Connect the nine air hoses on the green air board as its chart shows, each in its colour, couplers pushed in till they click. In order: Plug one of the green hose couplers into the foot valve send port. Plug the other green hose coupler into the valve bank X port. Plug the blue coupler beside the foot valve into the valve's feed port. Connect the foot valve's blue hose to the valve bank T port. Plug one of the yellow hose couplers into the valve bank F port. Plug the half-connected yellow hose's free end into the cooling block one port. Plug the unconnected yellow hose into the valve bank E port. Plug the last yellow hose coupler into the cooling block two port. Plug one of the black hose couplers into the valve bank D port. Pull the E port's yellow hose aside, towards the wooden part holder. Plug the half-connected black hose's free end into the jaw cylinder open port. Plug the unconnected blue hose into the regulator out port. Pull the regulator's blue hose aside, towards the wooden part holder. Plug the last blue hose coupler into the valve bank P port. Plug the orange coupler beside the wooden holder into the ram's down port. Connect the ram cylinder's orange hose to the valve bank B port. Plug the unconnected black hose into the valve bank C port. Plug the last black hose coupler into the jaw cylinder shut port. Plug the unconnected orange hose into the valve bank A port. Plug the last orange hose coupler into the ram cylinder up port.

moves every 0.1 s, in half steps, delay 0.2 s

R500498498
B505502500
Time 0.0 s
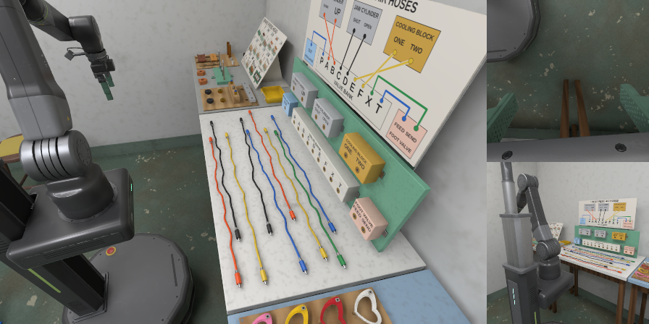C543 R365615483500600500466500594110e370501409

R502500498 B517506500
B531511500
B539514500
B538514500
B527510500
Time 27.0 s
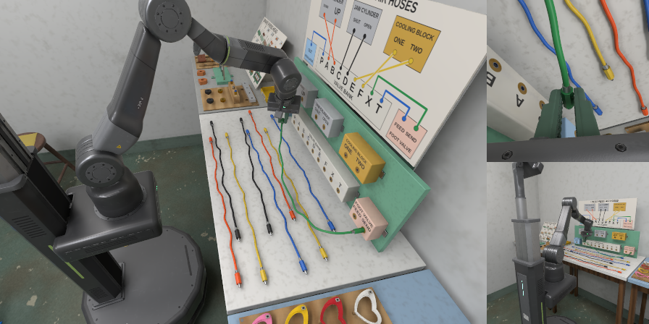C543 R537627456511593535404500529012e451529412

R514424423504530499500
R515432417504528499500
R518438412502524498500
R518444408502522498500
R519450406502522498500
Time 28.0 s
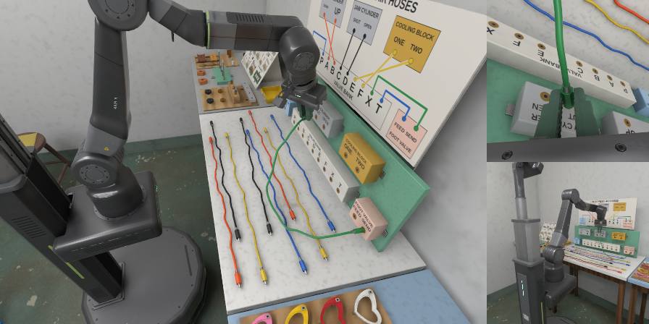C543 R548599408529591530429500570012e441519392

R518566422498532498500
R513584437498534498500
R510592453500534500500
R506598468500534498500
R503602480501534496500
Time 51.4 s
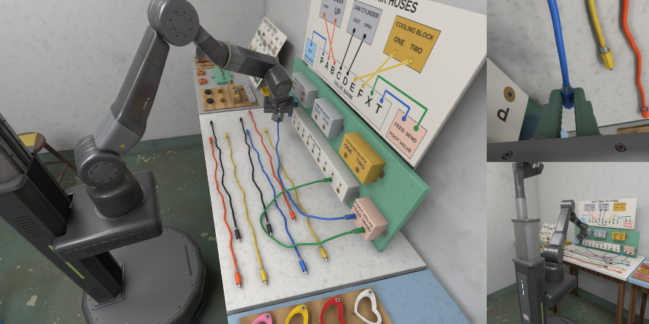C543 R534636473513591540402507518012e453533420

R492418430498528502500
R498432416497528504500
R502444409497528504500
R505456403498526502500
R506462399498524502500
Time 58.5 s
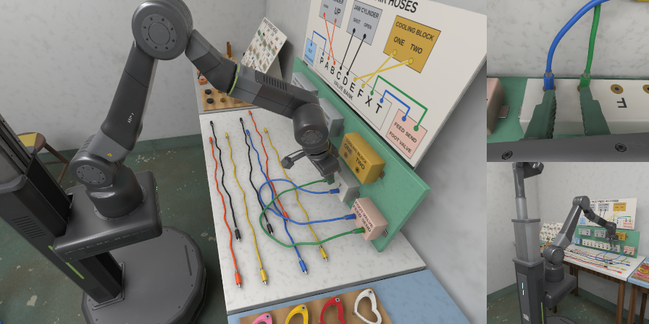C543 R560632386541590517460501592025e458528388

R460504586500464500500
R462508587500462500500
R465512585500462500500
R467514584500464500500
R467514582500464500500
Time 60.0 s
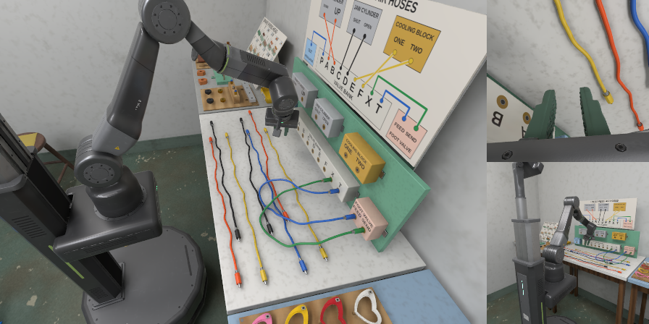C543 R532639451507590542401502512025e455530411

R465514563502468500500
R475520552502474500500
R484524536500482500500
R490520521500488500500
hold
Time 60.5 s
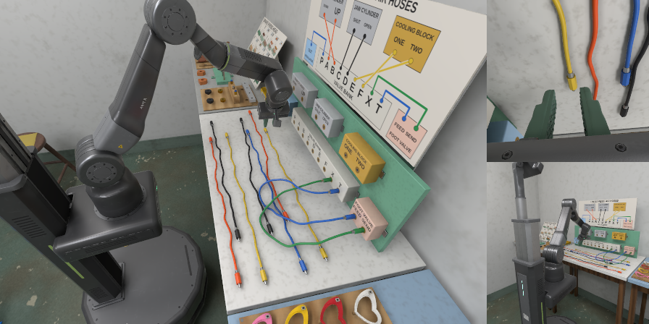C543 R524643468494590543401502483025e456535419

hold
R498498498
hold
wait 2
R499498496
hold
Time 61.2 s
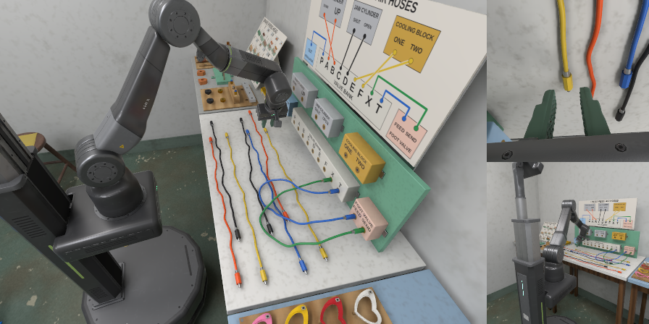C543 R523645470493590542402502480025e457536420

hold
R498500498
hold
R498502500
R498512510500498502500
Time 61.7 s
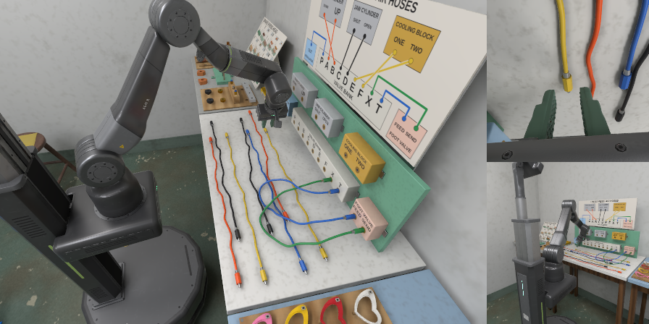C543 R523645469493590542402502480025e457535420

R497526518
R497532520500498502500
R497528516
R498522512
R497516508502500500500
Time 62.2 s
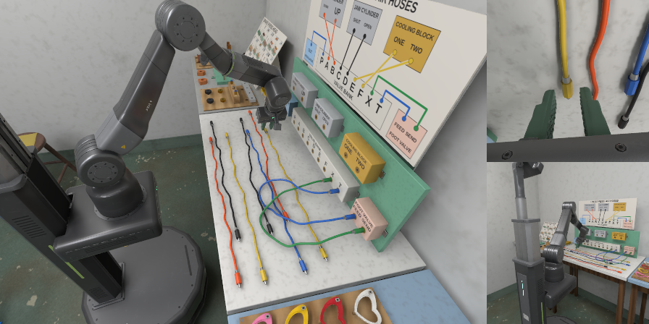C543 R523652473491590542402500478025e460540424

R495512505
R497510504
R497506504
R498504502
R498502500
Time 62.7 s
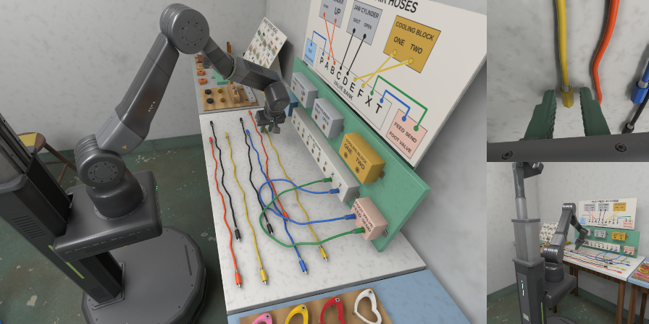C543 R523655475490590543402500478025e461542425

hold
R500498500500500500475
hold
hold
hold
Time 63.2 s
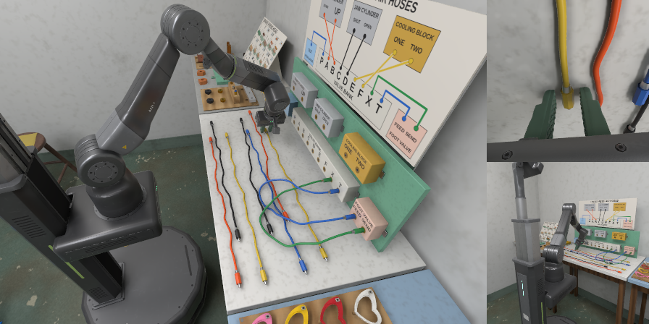C543 R523656476490590543402500478025e461542425

hold
hold
R498498498
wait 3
R496480511
R493458527502504500500
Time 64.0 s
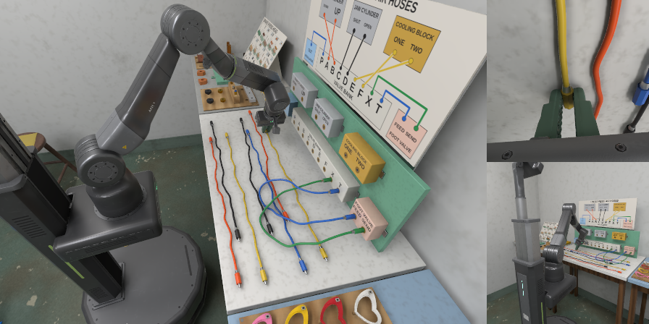C543 R523656475490590543402500478012e461542425

R489440551504506501500
R488432569504508501500
R485428583504510501500
R483428584506512501500
R483428584506512501500
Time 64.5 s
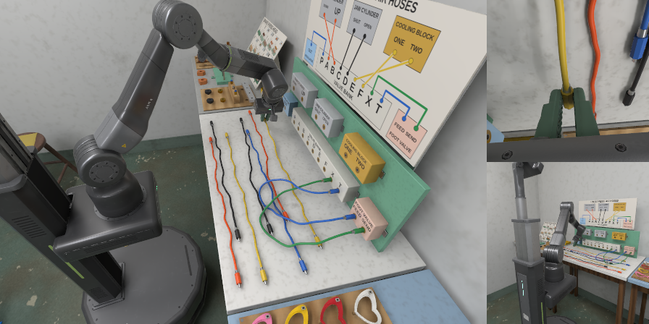C543 R521643488492589545401500483012e454537428

R485426585506512499500
R483424582506512499500
R482422578506514501500
R483418574506516501500
R484414568506516499500
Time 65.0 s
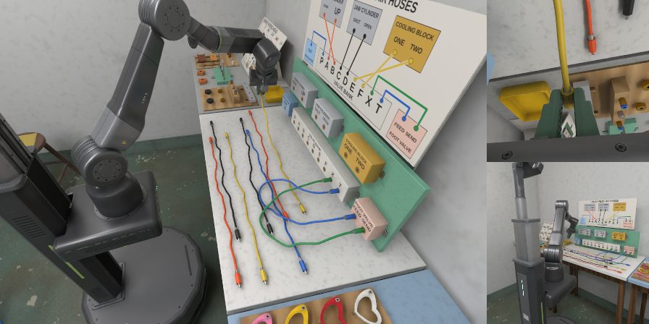C543 R516623511497587549400500495012e446535434

R484404554504518499500
R488398534502520500500
R492398497502524500500
R501408458500526500500
R510428422500526500500
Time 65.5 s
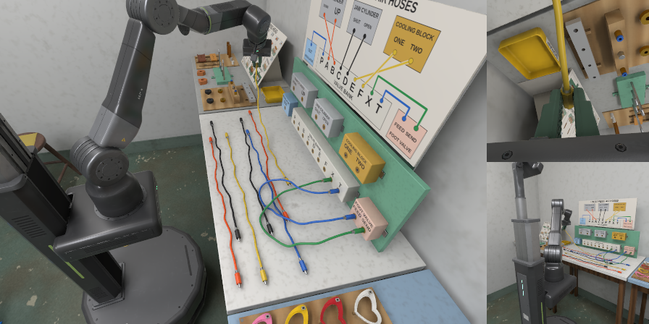C543 R513598526506585552401500512012e438531434

R517454403498524500500
R523474392498522500500
R524486388498520500500
R526496387498518502500
R526502389498516502500
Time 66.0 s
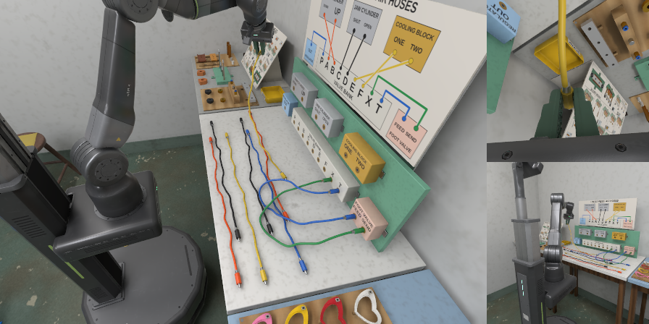C543 R517584503518585549406500534012e431521419

R526508389498516500500
R526512389498518500500
R527514391498518500500
R527518391498516500500
R527522391498516500500
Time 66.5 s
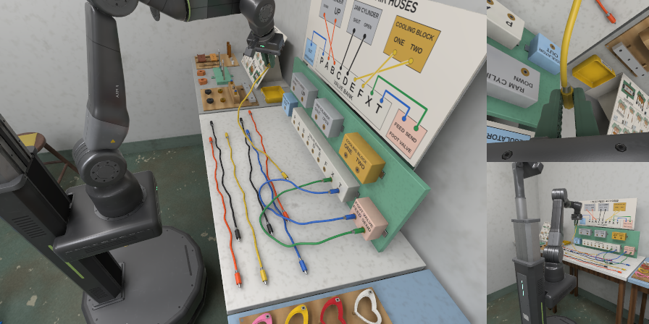C543 R524586473525586544413500549012e427516406

R529524393500516502500
R529528395498516502500
R531534396498518500500
R530540400498520500500
R531546402498520502500
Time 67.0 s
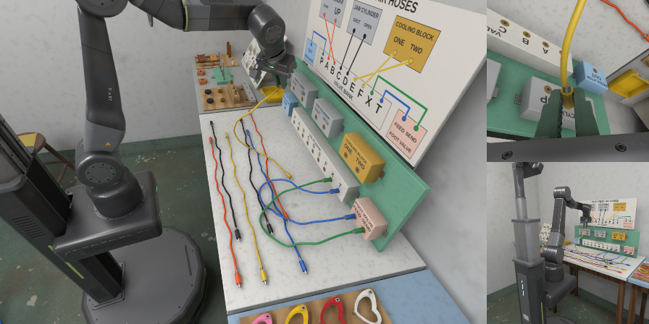C543 R533593444531587540421500562012e429515398

R531554406498520502500
R532560410498522500500
R533568418498524500500
R532574424498526502500
R529582430498528502500
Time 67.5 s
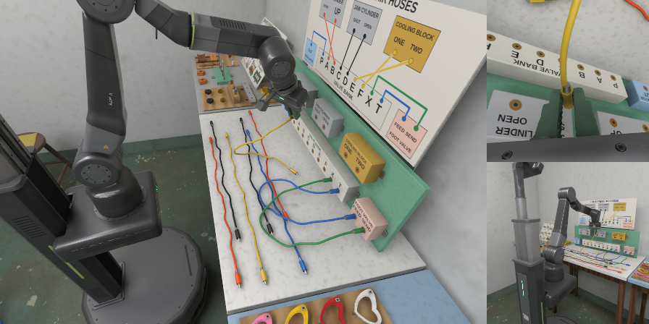C543 R542608419537587532435500576012e437518394

R527586438498530502500
R521584449497534504500
R517580458497538504500
R517566471497536504500
R521554483498530502500
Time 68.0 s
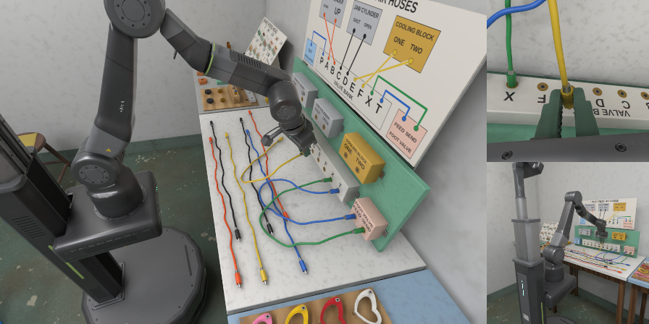C543 R549631402541589519459499591012e451525394

R529536497498520502500
R532522504500512500500
R520510503500506500500
hold
R498498502
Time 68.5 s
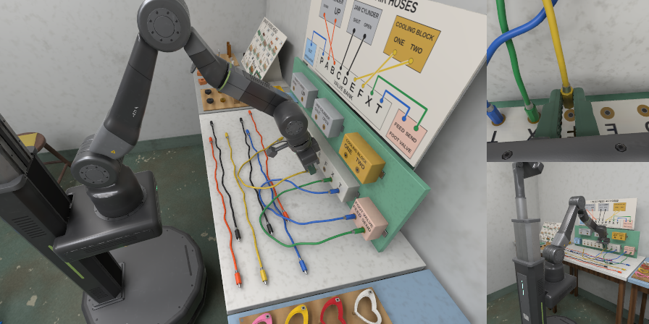C543 R557642399543590509479500598012e460531396

hold
hold
hold
hold
hold
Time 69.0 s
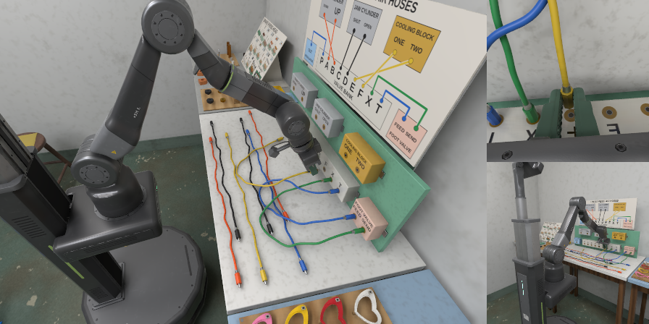C543 R557643399543590509479500598012e460531397

hold
hold
hold
R500498500
R504498501
R508498503
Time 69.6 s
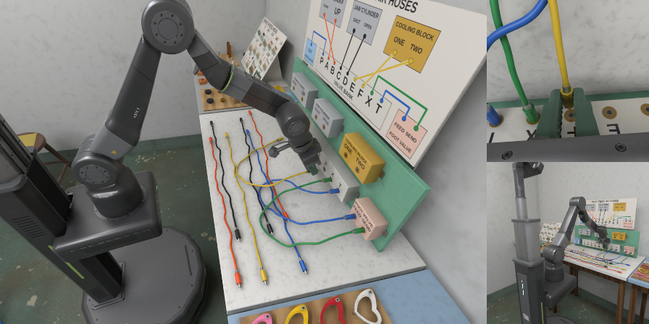C543 R557642399543590509479500598012e460531397

R510496504
R510496504
R510496502
R510498502
R510498502
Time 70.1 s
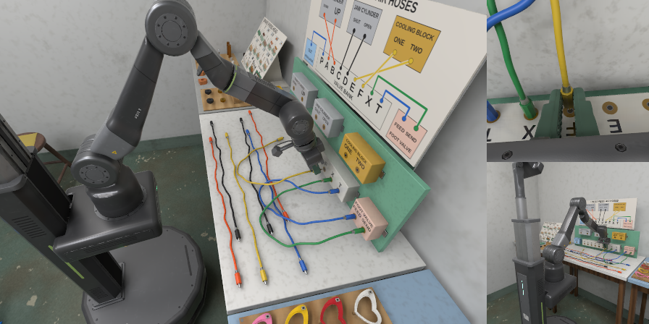C543 R560642400543590509479500598012e462532397

R510498504
R512498502
R514498502
R516498503
R518498503
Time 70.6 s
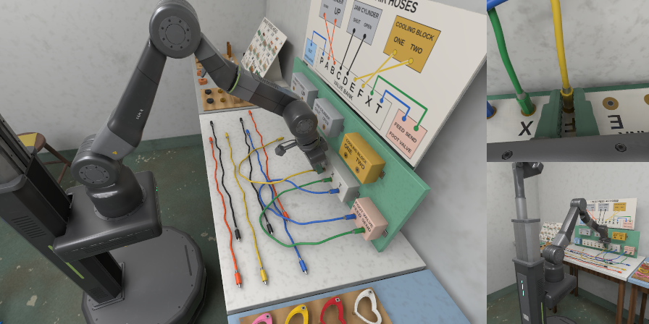C543 R562642401542590509479500598012e463534397

R520498503
R524498504
R524498504
R526496505
R500500500500500498500
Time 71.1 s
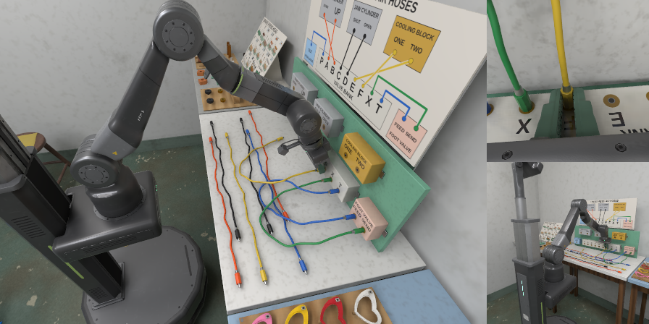C543 R564642401540591509479500598012e465535398

R498500500501500496500
hold
hold
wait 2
R500498498501500496513
hold
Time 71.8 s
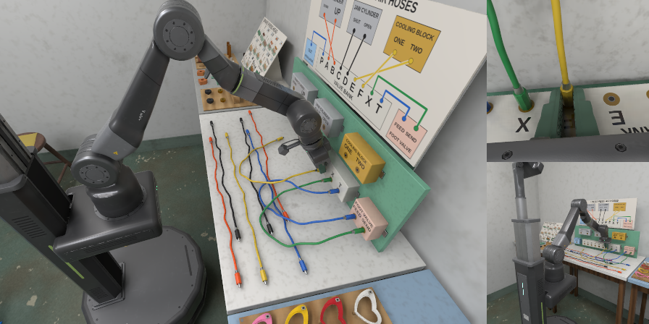C543 R564642401541591509479500598012e465535398

hold
hold
hold
hold
R494492501
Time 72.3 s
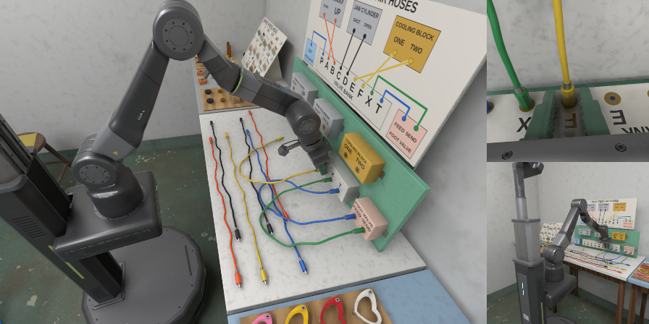C543 R564642401543590509479500598025e464535397

R486474500
R476458508500496500500
R466458533500492500500
R461470562498488500500
R461494584498486500500
R463516593500486498500
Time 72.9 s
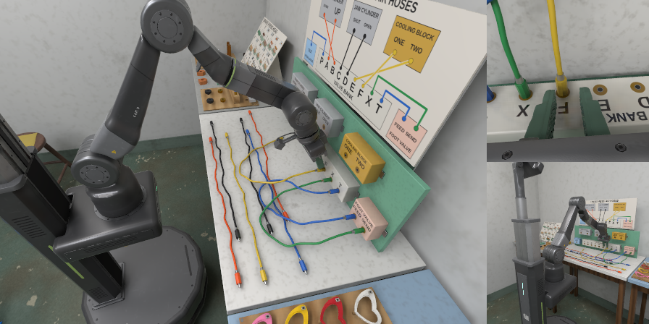C543 R559635405542590511475500597025e456529399

R463522597500486498500
R457516596500484500500
R449510593500484500500
R444504588502486500500
R440502587502488500500
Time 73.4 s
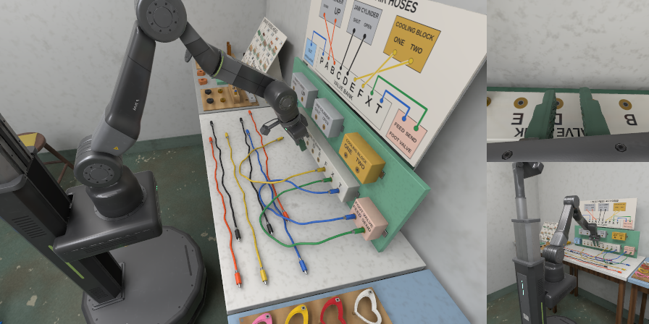C543 R548638431541590516462501592025e451528409

R439504583500488500500
R444510575500488498500
R459516562502490498500
R479526541502494500500
R496528524500496500500
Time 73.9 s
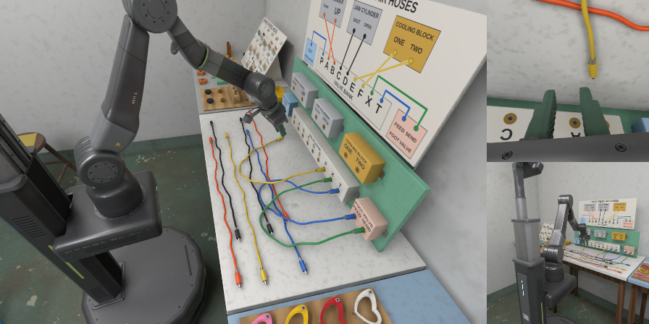C543 R533640453540589521452501588025e445527418

R501516508
hold
hold
hold
R506516503500496502500
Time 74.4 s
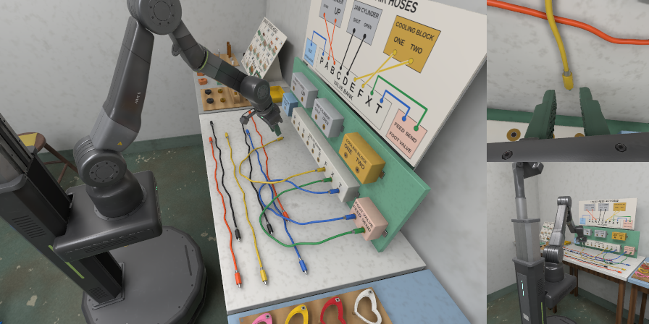C543 R532645458539589522450501586025e446529420

R513530506
R515534507502496502500
R513528506
R510522504
R506518503
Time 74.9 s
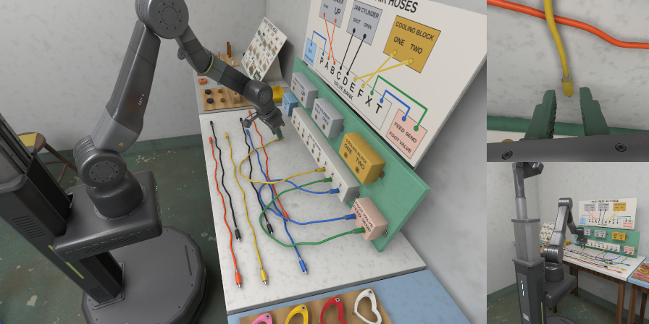C543 R535651459537590523447500585025e452533423

R504512503
R504508503
R502506500
R502506500
hold
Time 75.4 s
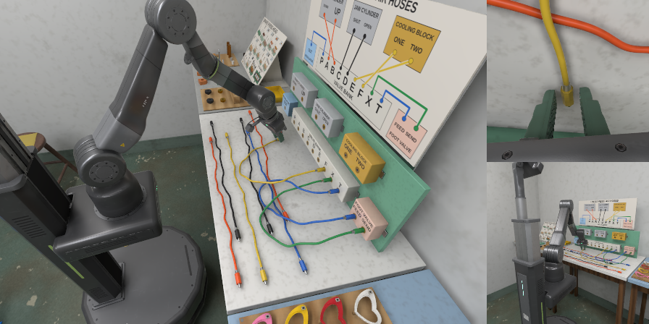C543 R536655460537590523447500585025e454536425

hold
R498498498500500500475
hold
hold
R498498500
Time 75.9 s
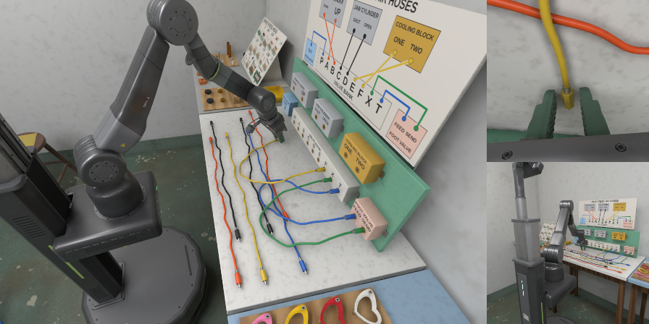C543 R537656460537590523447500585018e455536425

hold
hold
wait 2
R500478490500498502500
R504460476497498504500
R511452449495502507500
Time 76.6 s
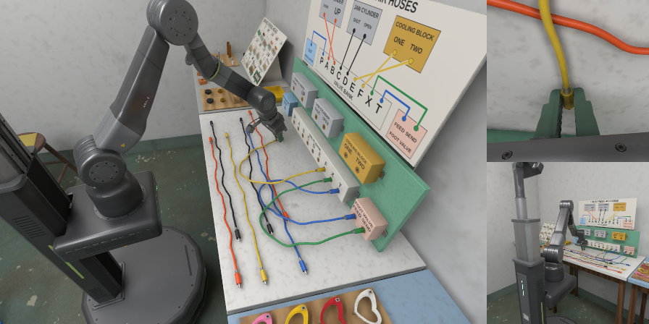C543 R537654460537590523447500585012e454535424

R517454426494506509500
R526450411494512509500
R528448409494520509500
R530446412497524508500
R531444414497526504500
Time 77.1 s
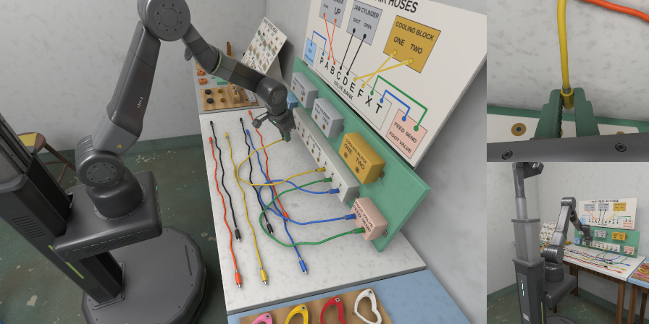C543 R542641441531594516454500589012e453530413

R533442414498528502500
R533442414498528500500
R534446413500526498500
R532452410501522496500
R527460405501516492500
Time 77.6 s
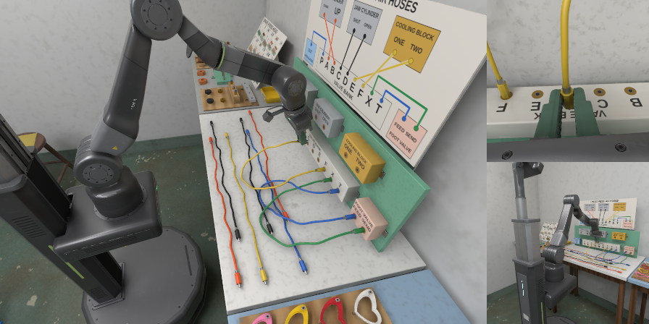C543 R551627417533594508478500597012e452526403

R521466402500508488500
R509466400500502488500
R501464403502496490500
R499458414501492492500
R502460431499490496500
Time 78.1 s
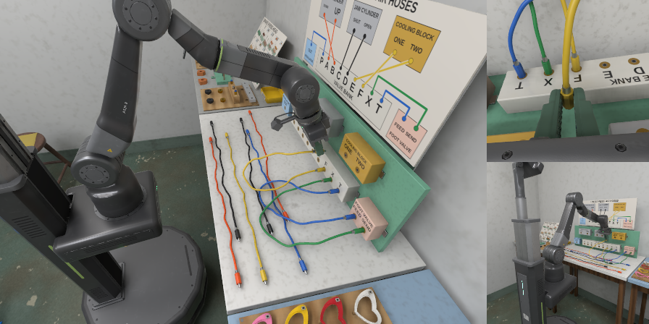C543 R556617391541591507484500599012e448523392

R515472460498494498500
R527490484
R521500498500498500500
hold
hold
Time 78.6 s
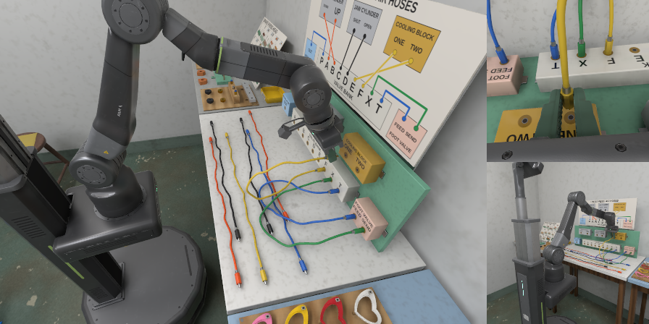C543 R561611381542590509479500598012e450524387

hold
hold
hold
R498498502
R497498504
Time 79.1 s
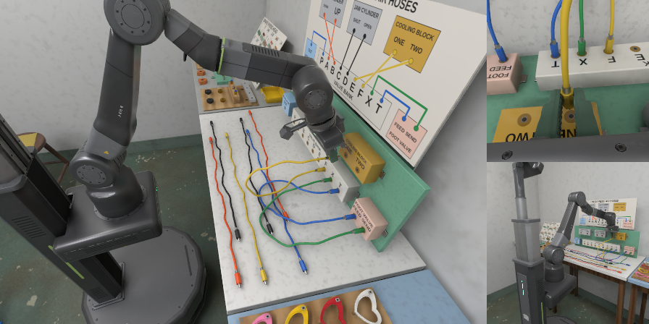C543 R561611381543590509479500598012e450524387

hold
hold
hold
hold
R502498500
R506498501
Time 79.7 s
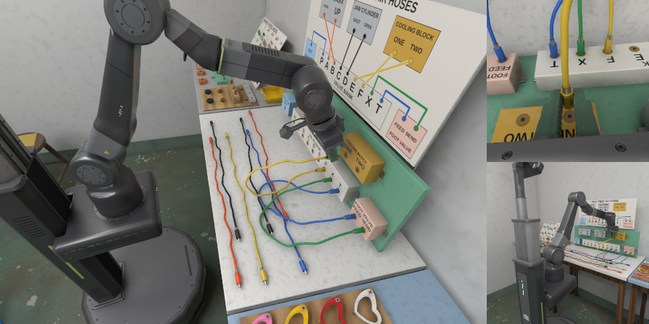C543 R560611382543590509479500598012e450524387

R508498503
R510498504
R510498504
R508498503
R508498503
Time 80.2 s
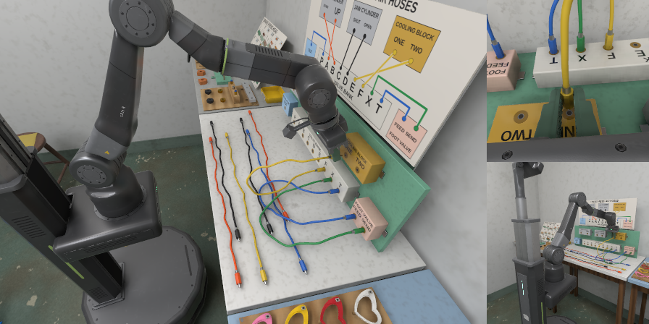C543 R563612382543590509479500598012e452525388

R510498502
R510498502
R510498502
R511498504
R513498504
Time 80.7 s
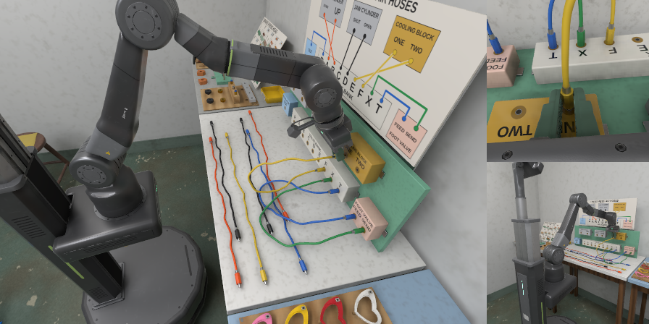C543 R566611383542590509479500598012e454526388

R515498505
R519498505
R521498506
R521498506
R500500502500500498500
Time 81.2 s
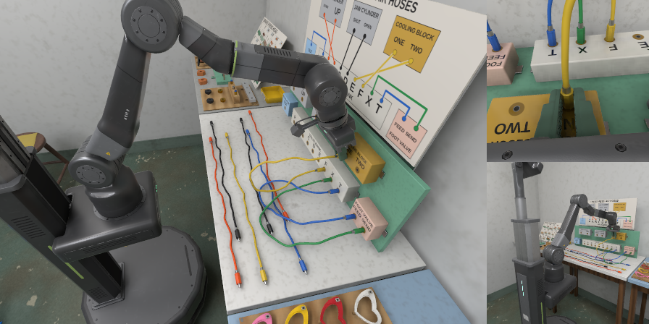C543 R567611383541591509479500598012e457528388

R500500502501500496500
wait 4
R498498502
hold
R498498502500500500500
hold
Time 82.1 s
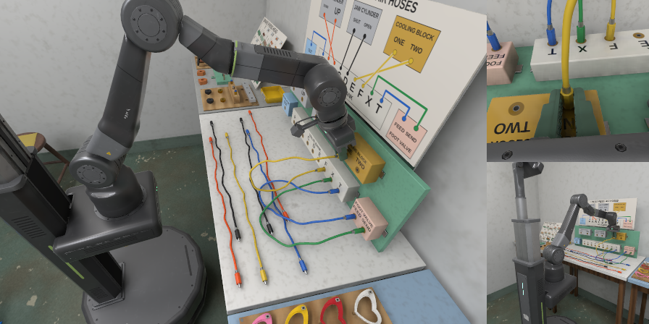C543 R567611383542590509479500598012e456527388

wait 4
R498498502500500500513
hold
hold
hold
R496496499
R490480496500502498500
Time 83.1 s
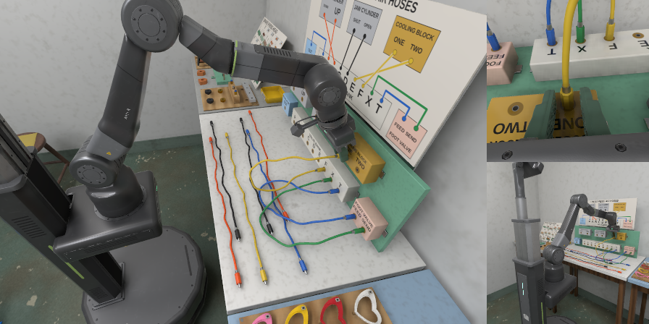C543 R567611383542590509479500598025e456527388

R483464493501508496500
R471462481500518498500
R461476467500528500500
R459494454500534500500
R458510448500536500500
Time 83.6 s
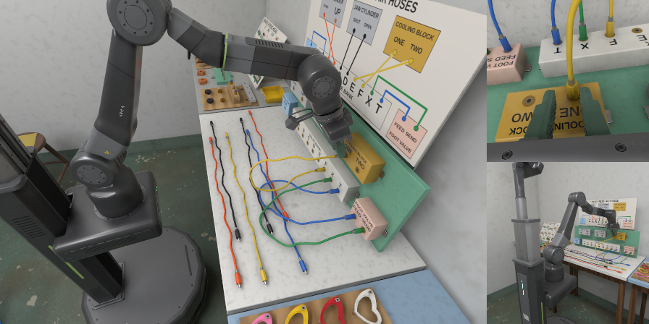C543 R562605379544590504492500600025e449523387

R457524444500536500500
R457534444500536500500
R455540443500536500500
R453546443500536500500
R449552444500536500500
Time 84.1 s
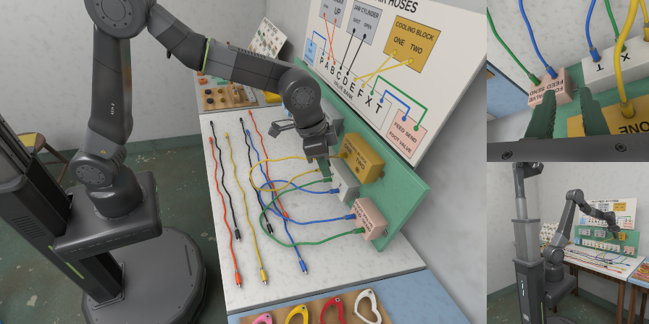C543 R551612364543590490525499597025e443520385

R447556446500536500500
R444558451498536500500
R439560453498536500500
R437560456500536500500
R436554458500536500500
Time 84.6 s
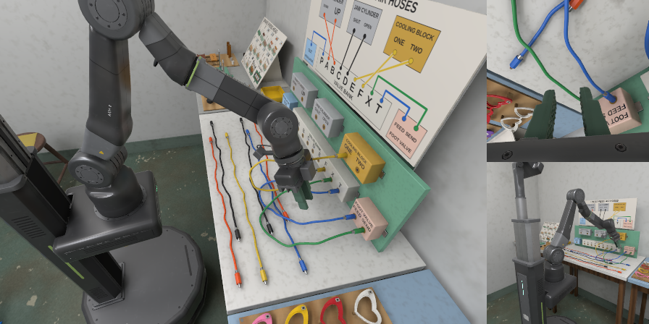C543 R536628349537590476556499583025e444520382

R440542459500538500500
R446532462500538500500
R450520461500536500500
R452512459500536500500
R459506458500536500500
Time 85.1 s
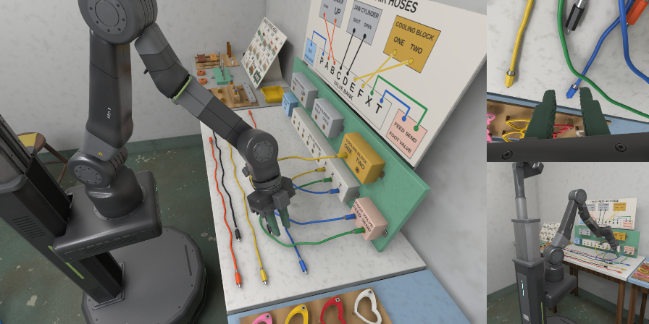C543 R521639338526590465581499559025e445521379

R463506459500536500500
R468510462500534500500
R476514463498530500500
R485518469498524500500
R492522478500516500500
